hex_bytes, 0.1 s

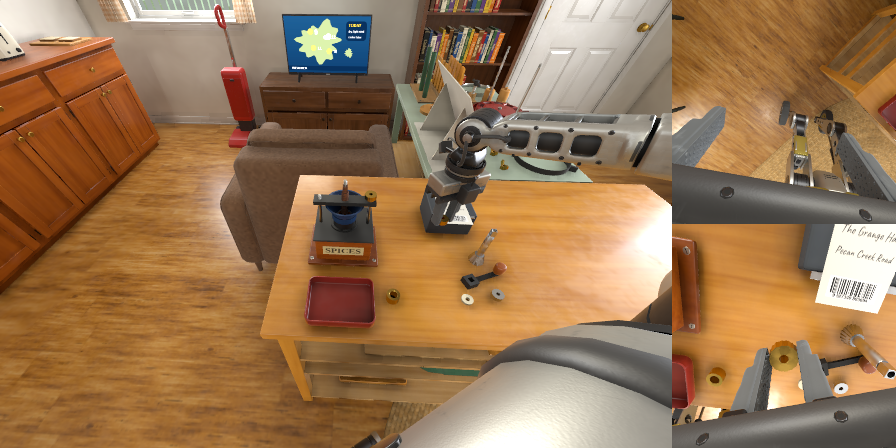R 246 412 424, 0 100 -1, 94 0 33, 26. L -426 123 127, 0 100 0, 89 0 45, 110. Base. Head -27 46. Camera 549, 0 72 70, 100 0 0

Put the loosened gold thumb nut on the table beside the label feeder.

7FE8019247FF808A45D00800800800800800800000800800800800800
